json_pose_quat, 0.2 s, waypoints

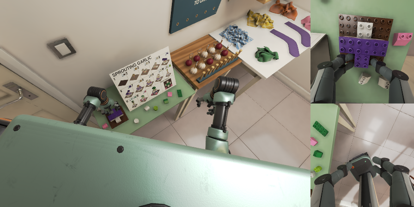R 441 -215 914, 0 0 -100, -41 -91 0, 47, tips 0 -33 145, 12 32 146, -12 31 146. L 372 361 781, 1 -2 -100, -71 70 -2, 39, tips 0 29 145, 12 -28 146, -12 -28 146. Base. Camera 113 12 1561, 43 8 -90, 19 -98 0
{"right": {"position": [0.441, -0.215, 0.914], "rotation": [0.002, -0.978, 0.209, 0.001], "gripper": 0.047, "thumb": [0.000, -0.033, 0.145], "index": [0.012, 0.032, 0.146], "middle": [-0.012, 0.031, 0.146]}, "left": {"position": [0.372, 0.361, 0.781], "rotation": [0.001, -0.384, 0.923, -0.013], "gripper": 0.039, "thumb": [0.000, 0.029, 0.145], "index": [0.012, -0.028, 0.146], "middle": [-0.012, -0.028, 0.146]}, "base": [0.000, 0.000, 0.000]}

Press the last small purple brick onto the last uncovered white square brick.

{"right": {"gripper": 0.048, "thumb": [0.000, -0.034, 0.146], "middle": [-0.012, 0.032, 0.146]}, "left": {"position": [0.373, 0.361, 0.783], "gripper": 0.041, "thumb": [0.000, 0.030, 0.145], "index": [0.012, -0.029, 0.146], "middle": [-0.012, -0.029, 0.146]}}
